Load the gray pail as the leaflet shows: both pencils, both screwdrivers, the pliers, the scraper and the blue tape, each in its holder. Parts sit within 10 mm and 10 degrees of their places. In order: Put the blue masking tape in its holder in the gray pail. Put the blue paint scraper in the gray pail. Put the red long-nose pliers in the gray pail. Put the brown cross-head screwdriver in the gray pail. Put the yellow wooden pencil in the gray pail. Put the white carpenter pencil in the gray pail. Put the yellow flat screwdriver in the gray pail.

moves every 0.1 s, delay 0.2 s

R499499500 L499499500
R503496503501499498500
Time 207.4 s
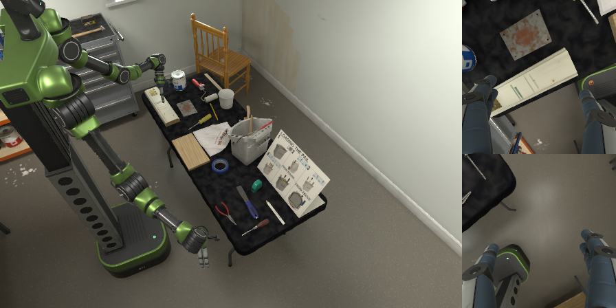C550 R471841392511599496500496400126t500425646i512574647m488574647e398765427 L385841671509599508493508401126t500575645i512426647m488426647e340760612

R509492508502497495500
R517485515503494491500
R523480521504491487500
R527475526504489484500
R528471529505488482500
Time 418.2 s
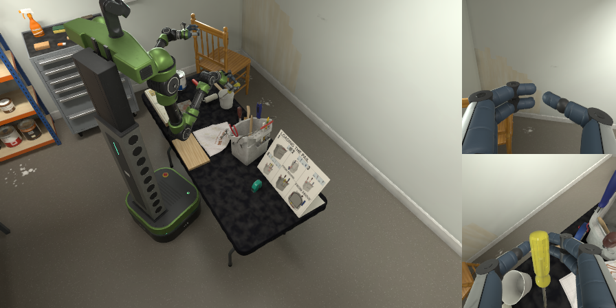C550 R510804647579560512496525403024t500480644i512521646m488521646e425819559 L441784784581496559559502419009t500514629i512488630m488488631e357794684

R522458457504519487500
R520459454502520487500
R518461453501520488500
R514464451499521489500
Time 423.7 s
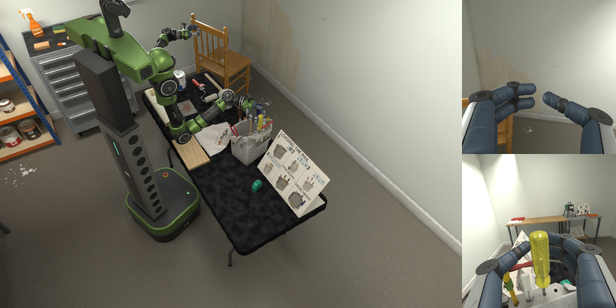C550 R539796559549501413413500451024t500480645i512521646m488521646e426820554 L441784784581497559559502419009t500514629i512488630m488488631e357794684

R499514499
R499512499
hold
R500504499
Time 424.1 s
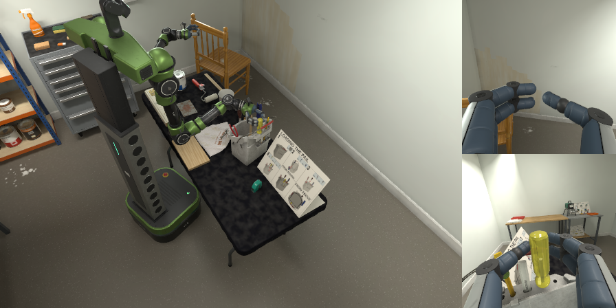C550 R539801559549501413413500451024t500480645i512521646m488521646e425820554 L441784784581497559559502419009t500514629i512488630m488487631e357794684

hold
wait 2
Rt500514496i500487496m500487496
R499499499t500505499i500495499m500495499
Rt500499500i500501500m500501500
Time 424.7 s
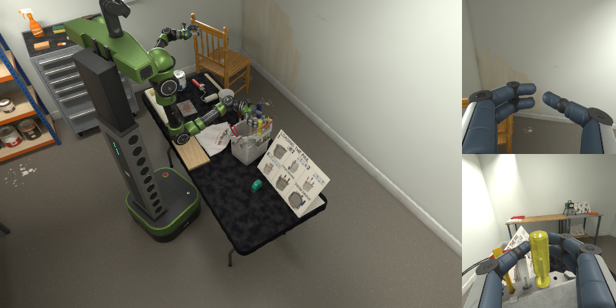C550 R539803559549501413413500451024t500480645i512521646m488521646e425820553 L441784784581497559559502419009t500514629i512488630m488488631e357794684

Rt500498500i500502500m500502500
Rt500497500i500503500m500503500
Ri500503500m500503500
Ri500502500
Rt500498500
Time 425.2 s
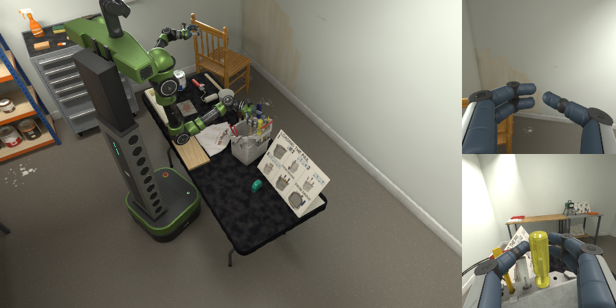C550 R539802560549501413413500451030t500476645i512523646m488523646e425820553 L441784784581496559559502419009t500514629i512488630m488487631e357794684

Ri500501500m500501500
Rt500498500
Rm500501500
hold
R499499500
R496497508
R492494518
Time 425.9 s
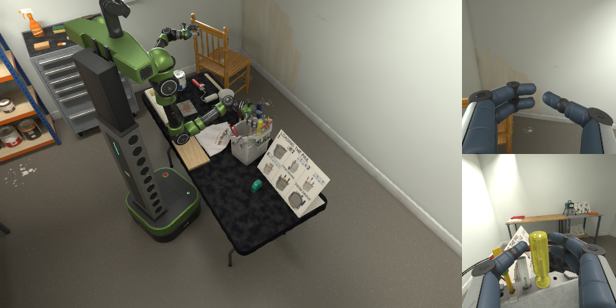C550 R539802560549501413413500451035t500473645i512525646m488526646e425820553 L441784784581496559559502419009t500514629i512488630m488487631e357794684

R488489524
R486483525
R485473523
R485465522499500502500
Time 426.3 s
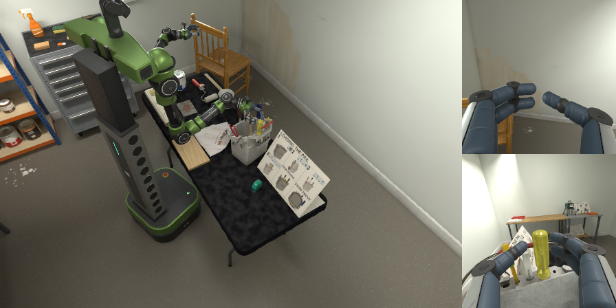C550 R536799567550501413413500450035t500473645i512526646m488526646e426820555 L441784784581497559559502419009t500514629i512488630m488488631e357794684

R479469525497501507500
R472481530495501513500
R465495534494501518500
R463503533493501520500
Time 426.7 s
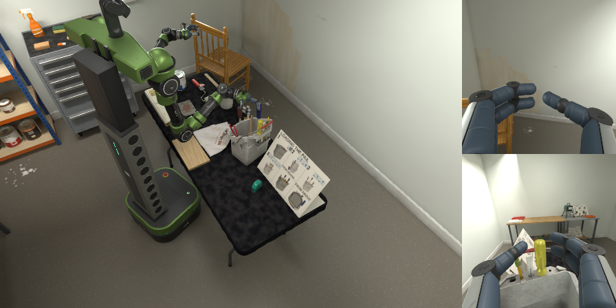C550 R529790576549502413413492451035t500473645i512526646m488526646e429819559 L441784784581496559559502419009t500514629i512488630m488488631e357794684

R466506529493500519500
R470506524493500517500
R477504517495500513500
R484503511496500509500
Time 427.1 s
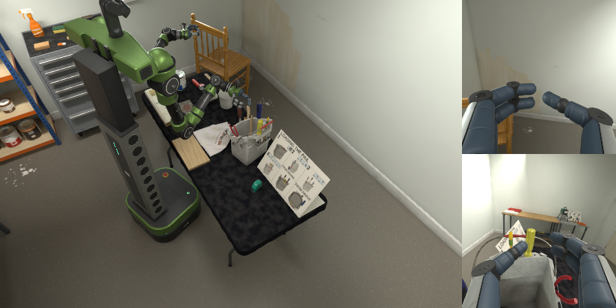C550 R517791587548505413418469453035t500473645i512526646m488526646e429819563 L441784784581496559559502419009t500514629i512488630m488488631e357794684

R491502505498500505500
R496501502
hold
hold
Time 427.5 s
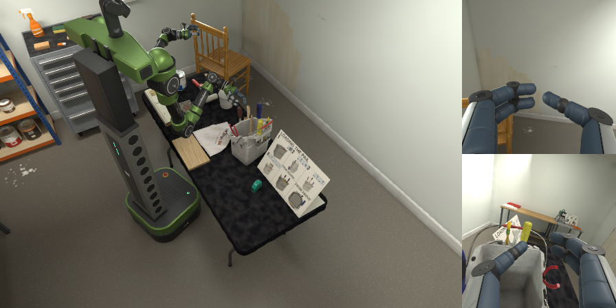C550 R512792590548505413421460454035t500473645i512526646m488526646e429818565 L441784784581496559559502419009t500514629i512488630m488488631e357794684

hold
R491506495499501504500
R482512492498502508500
R473519489497503512500
R469521488497504513500
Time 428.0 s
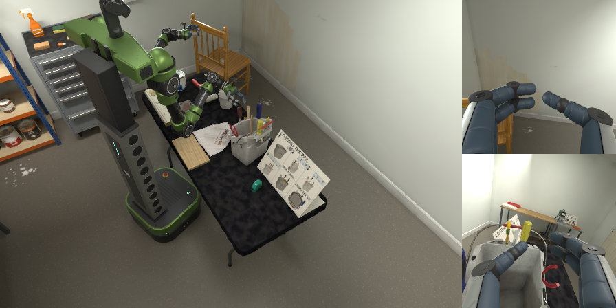C550 R511793589547506412421458455035t500473645i512526646m488526646e428819564 L441784784581497559559502419009t500514629i512488630m488488631e357794684

R466524488496505514500
R466524488496505515500
R465525488495505515500
R466525487496505515500
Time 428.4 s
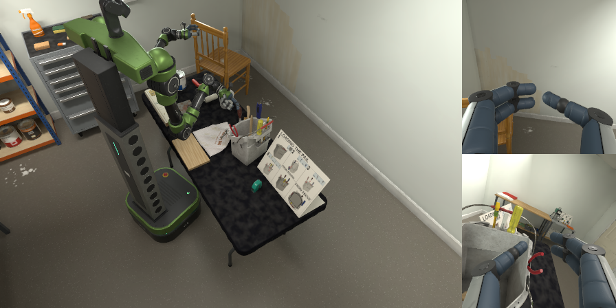C550 R500801586542509410427445460035t500473645i512526646m488526646e424819559 L441784784581496559559502419009t500514629i512488630m488487631e357794684

R470526488496504514500
R476526488497504512500
R485527490
R493527491499502504500
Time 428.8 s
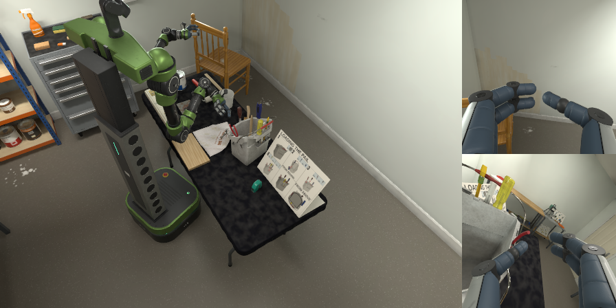C550 R489810582536511407436431467035t500473645i512526646m488526646e421820554 L441784784581496559559502419009t500514629i512488630m488487631e357794684

R501523491500501502500
R506518490
R509510488
R510504487
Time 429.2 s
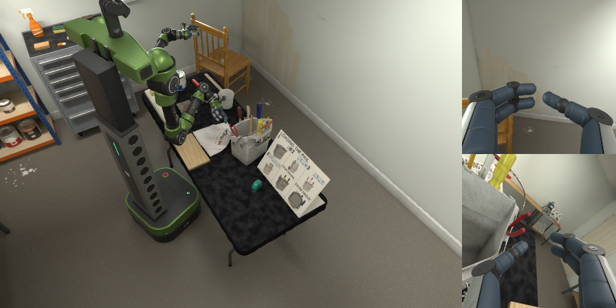C550 R487818579534511407439427469035t500473645i512526646m488526646e419820550 L441784784581496559559502419009t500514629i512488630m488488631e357794684

R509500488
R508498490
R506496493
R504495494
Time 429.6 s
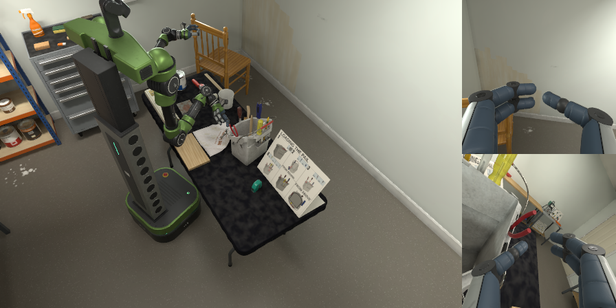C550 R490820575533511406439427469035t500473645i512526646m488526646e418820549 L441784784581496559559502419009t500514629i512488630m488487631e357794684

R503494495
R503495495
R503495495
R503495495
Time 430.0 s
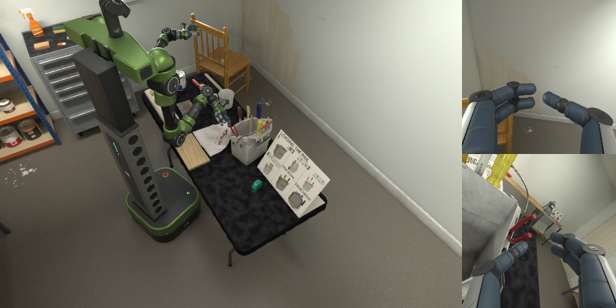C550 R492818573534512407439427469035t500473645i512526646m488526646e418820548 L441784784581496559559502419009t500514629i512488630m488488631e357794684

R503495496t500499500
R503495496
R502496496
R501497497
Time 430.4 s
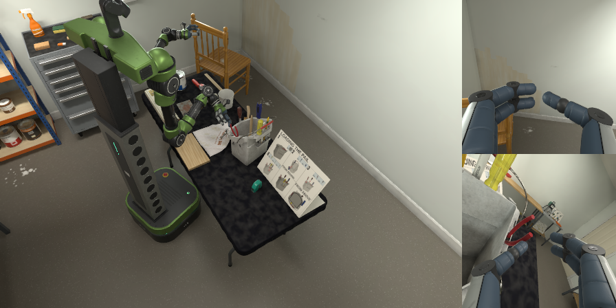C550 R493817572534512407439427469036t500473645i512526646m488526646e418820549 L441784784581496559559502419009t500514629i512488630m488488631e357794684

R501498497
R500499498
R500500499
R499501500
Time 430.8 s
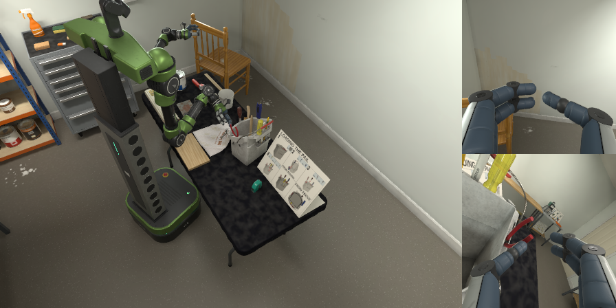C550 R493816572534512407439427469036t500472645i512526646m488526646e418820549 L441784784581496559559502419009t500514629i512488630m488488631e357794684

R499502500t500501500
R498502500
R498502500
R498502500
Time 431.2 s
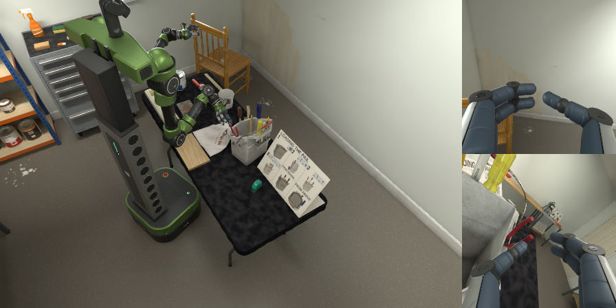C550 R493816572534511407439427469036t500473645i512526646m488526646e418820549 L441784784581496559559502419009t500514629i512488630m488488631e357794684

R498503501
R498503501
R498503501
R498503501
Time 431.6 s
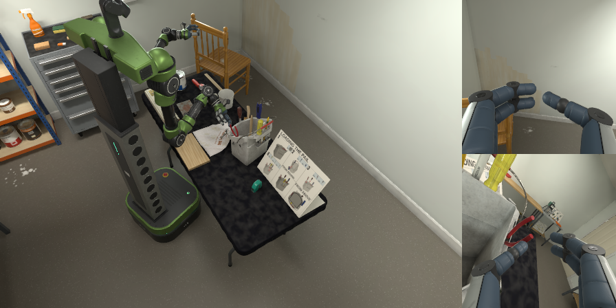C550 R493817572534511407439427469035t500473645i512526646m488526646e418820548 L441784784581496559559502419009t500514629i512488630m488488631e357794684

R497504501
R497504502
R497504502
R497503503
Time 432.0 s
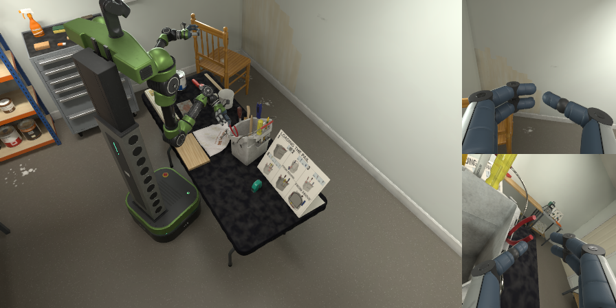C550 R492819573534511407439427469035t500473645i512526646m488526646e418820548 L441784784581496559559502419009t500514629i512488630m488487631e357794684

R494503505
R490502509
R488502512
R488501512
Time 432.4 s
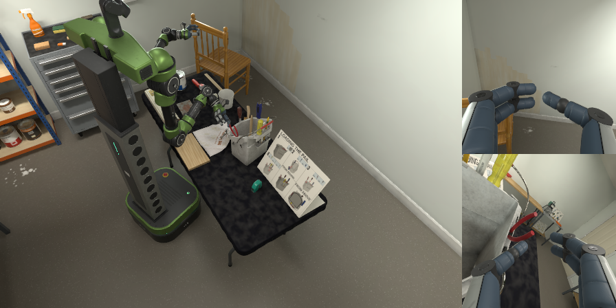C550 R490820575534511407439427469035t500473645i512526646m488526646e419820549 L441784784581496559559502419009t500514629i512488630m488488631e357794684

R492500508
hold
hold
hold
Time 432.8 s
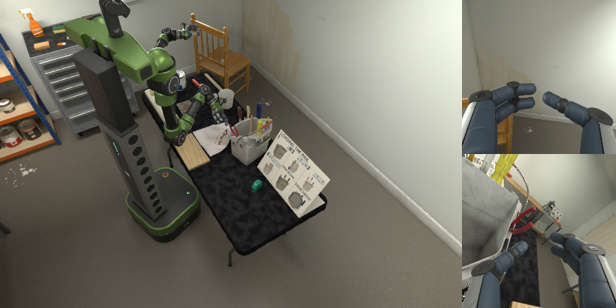C550 R487820579534511407439427469035t500473645i512526646m488526646e419820550 L441784784581496559559502419009t500514629i512488630m488488631e357794684

R496493503t500495500i500505500m500504500 Lt500504500i500496500m500496500
R491485508t500487500i500513500m500513500 Lt500513500i500487500m500487500
R488477513t500479500i500521500m500521500 Lt500520502i500479502m500479502
R490478511t500482500i500518500 Lt500521508i500479508m500478508
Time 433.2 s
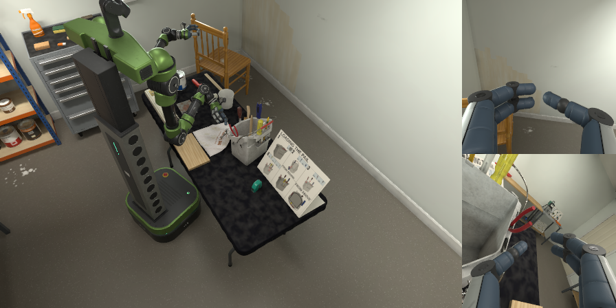C550 R486818580534511407439427469044t500469645i512530646m488530646e420820551 L441784784581496559559502419017t500518629i512484630m488484631e357794684

Rm500512500
R498494501500500500500 Li500492506
Lt500503502i500497502
hold
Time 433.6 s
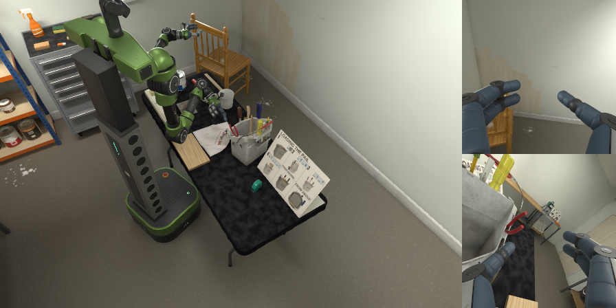C550 R483813583534512407439427469078t500451645i512547647m488547647e421820554 L441784784581497559559502419058t500538637i512463638m488463639e357794684

hold
R501494503502499497500
R502488507505498495500
R503479511509496492500
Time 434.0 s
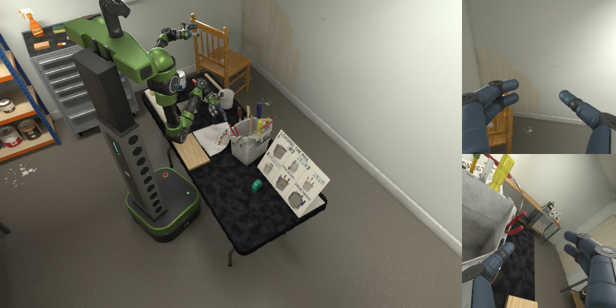C550 R483812583534512407439427469079t500451645i512547647m488548647e421820554 L441784784581496559559502419060t500539638i512462639m488462639e357794684

R503474513511495490500
R503469514513495488500
R502466515514495487500
R502465515514495487500
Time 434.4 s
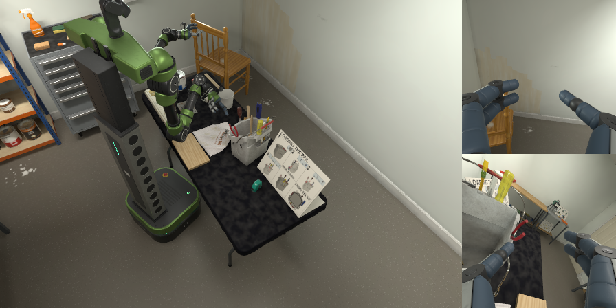C550 R485805588541519411434439457079t500451645i512547647m488548647e422820557 L441784784581496559559502419060t500539638i512462639m488462639e357794684

R501465513514495487500
R500469510512496489500
R499473507511496491500
R499480505508497493500
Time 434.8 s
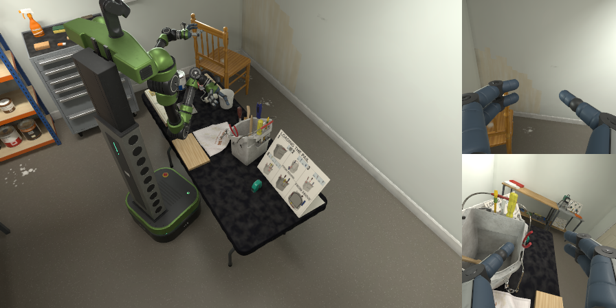C550 R485793594549527417429458444079t500451645i512547647m488548647e423819562 L441784784581496559559502419060t500539638i512462639m488462639e357794684

R499485503506498495500
R500491501503499497500
hold
hold
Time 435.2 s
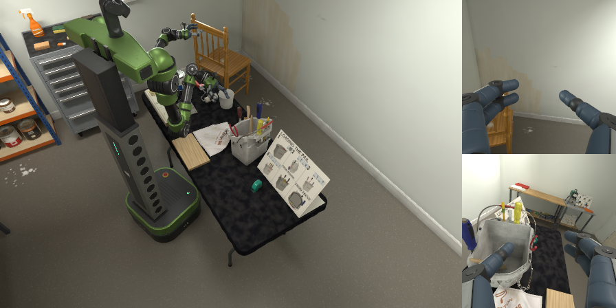C550 R485787596553530421428467439079t500451645i512547647m488548647e423819564 L441784784581496559559502419060t500539638i512462639m488462639e357794684

hold
hold
hold
hold
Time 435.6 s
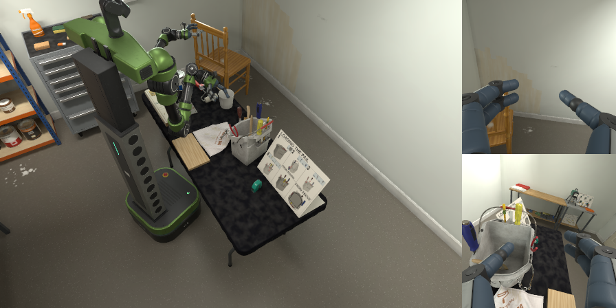C550 R485787596553530421428468439079t500451645i512547647m488548647e423819564 L441784784581496559559502419060t500539638i512462639m488462639e357794684

hold
hold
hold
hold
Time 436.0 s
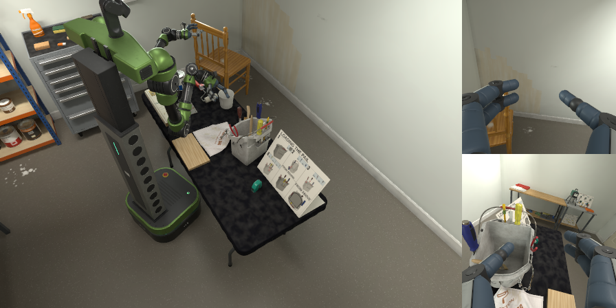C550 R485787596553530421428467439079t500451645i512547647m488548647e423819564 L441784784581496559559502419060t500539638i512462639m488462639e357794684

done
